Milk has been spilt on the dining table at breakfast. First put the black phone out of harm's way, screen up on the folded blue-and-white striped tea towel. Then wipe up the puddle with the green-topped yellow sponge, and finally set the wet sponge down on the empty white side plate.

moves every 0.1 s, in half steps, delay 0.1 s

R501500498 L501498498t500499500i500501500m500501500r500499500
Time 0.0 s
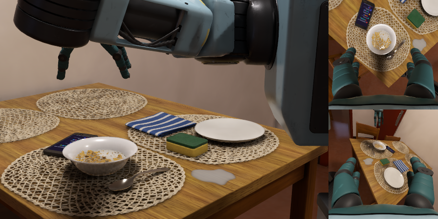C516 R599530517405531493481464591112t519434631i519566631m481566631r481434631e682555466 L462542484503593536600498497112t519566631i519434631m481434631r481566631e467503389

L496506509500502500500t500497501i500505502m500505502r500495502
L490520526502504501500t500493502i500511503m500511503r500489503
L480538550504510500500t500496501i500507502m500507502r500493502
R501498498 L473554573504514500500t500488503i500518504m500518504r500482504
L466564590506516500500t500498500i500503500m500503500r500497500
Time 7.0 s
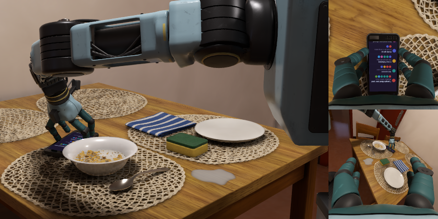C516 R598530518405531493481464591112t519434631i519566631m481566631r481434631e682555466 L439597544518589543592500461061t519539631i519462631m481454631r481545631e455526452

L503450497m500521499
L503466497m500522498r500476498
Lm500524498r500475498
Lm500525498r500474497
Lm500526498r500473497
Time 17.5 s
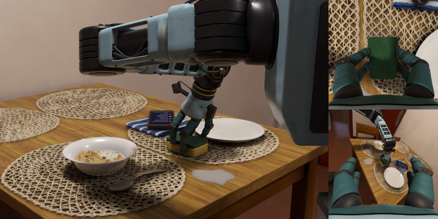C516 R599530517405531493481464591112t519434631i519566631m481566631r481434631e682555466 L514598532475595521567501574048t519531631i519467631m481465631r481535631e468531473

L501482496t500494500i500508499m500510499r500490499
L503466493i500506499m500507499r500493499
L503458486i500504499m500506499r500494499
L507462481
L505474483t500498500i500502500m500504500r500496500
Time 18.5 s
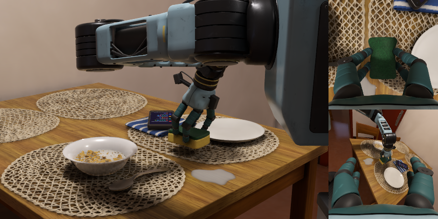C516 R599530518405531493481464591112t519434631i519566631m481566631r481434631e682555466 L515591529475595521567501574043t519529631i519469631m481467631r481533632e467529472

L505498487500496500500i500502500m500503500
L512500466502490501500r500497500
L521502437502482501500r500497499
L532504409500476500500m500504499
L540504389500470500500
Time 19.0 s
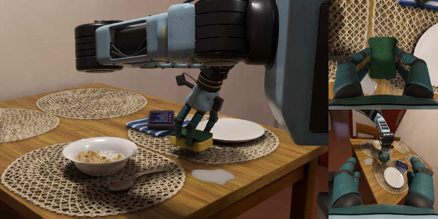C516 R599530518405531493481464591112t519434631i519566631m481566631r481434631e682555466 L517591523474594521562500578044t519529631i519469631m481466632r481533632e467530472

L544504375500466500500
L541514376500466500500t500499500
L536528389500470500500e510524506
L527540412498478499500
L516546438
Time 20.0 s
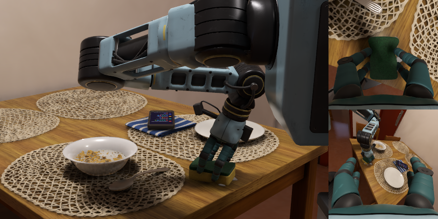C516 R599530517405531493481464591112t519434631i519566631m481566631r481434631e682555466 L527600491470594514541500591045t519530631i519469631m481467631r481534631e469538471

L532502511
L529502531
L516502547
L495500550
L475500542
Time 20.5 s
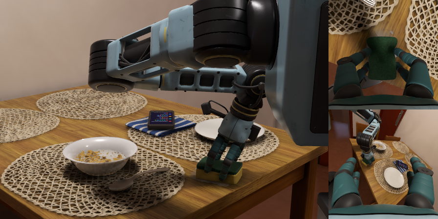C516 R599530517405531493481464591112t519434631i519566631m481566631r481434631e682555466 L531600496470594513541501591046t519529631i519467631m481465631r481533631e473539475

L465500527503500499500
L471502512
L481502493
L492502473
L496502457
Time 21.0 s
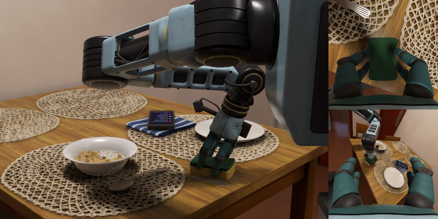C516 R599530518405531493481464591112t519434631i519566631m481566631r481434631e682555466 L526600498470594514541499591046t519530631i519468631m481466631r481534631e469537472

L496502447
L502500451
L512500464
L524500488
L532502513
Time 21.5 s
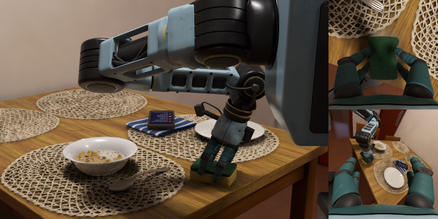C516 R599530517405531493481464591112t519434631i519566631m481566631r481434631e682555466 L527600491470594514541499591046t519530631i519468631m481467631r481534631e469538471

L527492528
L516476535
L507468531
L501474520
hold
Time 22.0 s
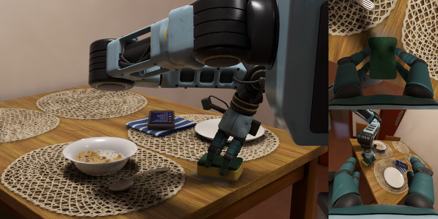C516 R599530518405531493481464591112t519434631i519566631m481566631r481434631e682555466 L531596496470594514541500591045t519530631i519468631m481466631r481534631e472538475

hold
hold
hold
L503484510500508500500
L506470524500516500500
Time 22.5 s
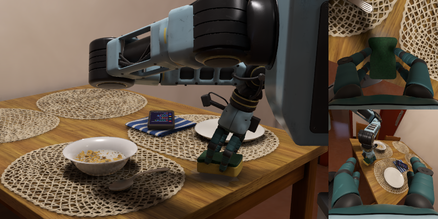C516 R599530518405531493481464591112t519434631i519566631m481566631r481434631e682555466 L531596496470594514541500591045t519530631i519468631m481466631r481534631e472538475

L511456548500526500500
L517450571500536500500
L524454596500540500500
L527466614500542500500
L530480624500540500500
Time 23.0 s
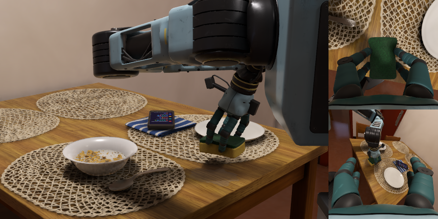C516 R599530517405531493481464591112t519434631i519566631m481566631r481434631e682555466 L534587512474595519561500579045t519530631i519468631m481466631r481534631e475533480

L531490631501540498500e541480538
L531496633503538499500
L531498633503538499500
L531500633503538499500
L531502633503538499500
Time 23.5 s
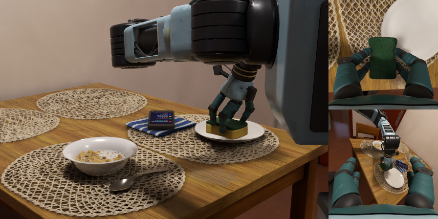C516 R599530517405531493481464591112t519434631i519566631m481566631r481434631e682554466 L540586535479595524578501563045t519530631i519468632m481466631r481534631e482530486

L530510629503536499500
L527522616504532500500
L521538588504524500500
L512550556504516500500
L506546528
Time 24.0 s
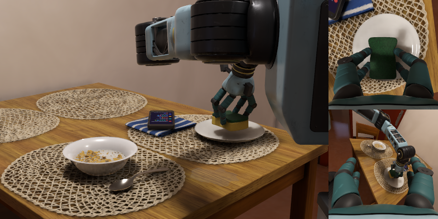C516 R599530518405531493481464591112t519434631i519566631m481566631r481434631e682554466 L546590559485595528589501545045t519530631i519468632m481466631r481534631e495530493

L503536510
hold
hold
hold
hold
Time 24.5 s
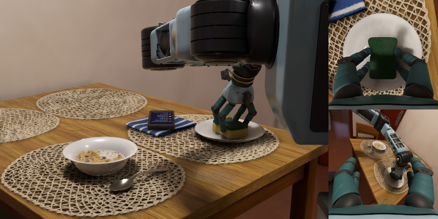C516 R599530517405531493481464591112t519434631i519566631m481566631r481434631e683554466 L546596561486595529591500542045t519530631i519468632m481466631r481534631e498533494

Li500502500m500504500
Lt500503500i500497500m500499500r500501500
Lt500513500i500489500m500491500r500510500
Lt500519500i500483500m500486500r500515500
Lt500517499i500485499m500486500r500514500
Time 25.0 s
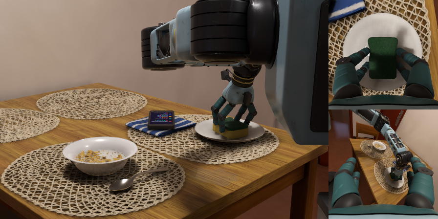C516 R599530517405531493481464591112t519434631i519566631m481566631r481434631e682554466 L546596561486595530591500542066t519541632i519459632m481459631r481541631e498533494

Lt500510499m500491500
Lt500503500r500504500
Li500499500
L498496499
L499478497
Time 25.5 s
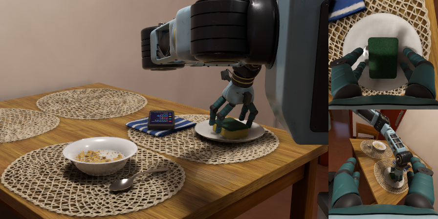C516 R599530517405531493481464591112t519434631i519566631m481566631r481434631e682554466 L546596561486595530591500542084t519550631i519450631m481450631r481550631e498533494

L498454495t500502500i500498500m500498500r500502500
L496424483
L492406467t500506500i500494500m500494500r500506500
L488404444
L484416427t500505500i500494500m500494500r500506500
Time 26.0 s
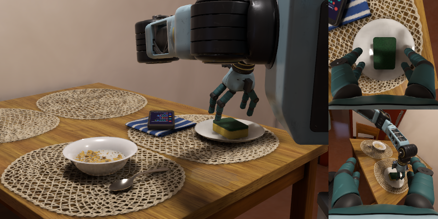C516 R599530518405531493481464591112t519434631i519566631m481566631r481434631e682554466 L546584558486594530591500542091t519554632i519447631m481447632r481553631e495529493

L484436427
L486456438
L490474461
hold
L497496490
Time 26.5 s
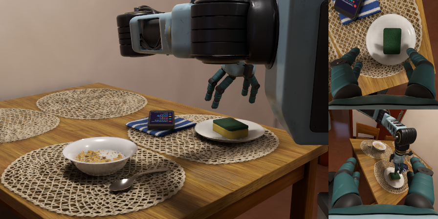C516 R599530517405531493481464591112t519434631i519566631m481566631r481434631e682554466 L543573547486594530591500542099t519558631i519442631m481442631r481558631e486524490

hold
hold
hold
hold
hold
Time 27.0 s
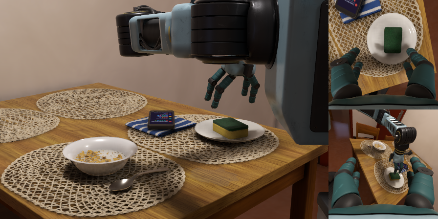C516 R599530517405531493481464591112t519434631i519566631m481566631r481434631e682554466 L543573546486595530591500542099t519558631i519442631m481442631r481558631e486524490

hold
hold
hold
hold
hold
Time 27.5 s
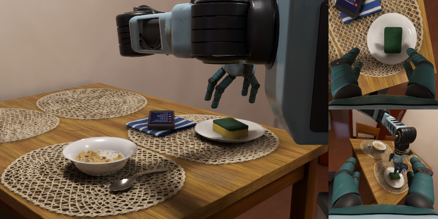C516 R599530517405531493481464591112t519434631i519566631m481566631r481434631e682554466 L543573546486595530591500542099t519558631i519442631m481442631r481558631e486524490

hold
hold
hold
hold
hold
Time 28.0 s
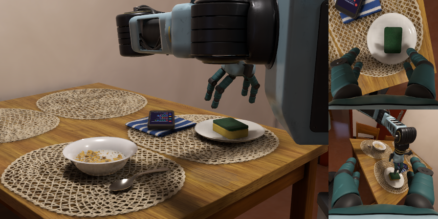C516 R599530517405531493481464591112t519434631i519566631m481566631r481434631e682554466 L543573546486595530591500542099t519558631i519442631m481442631r481558631e486524490

done
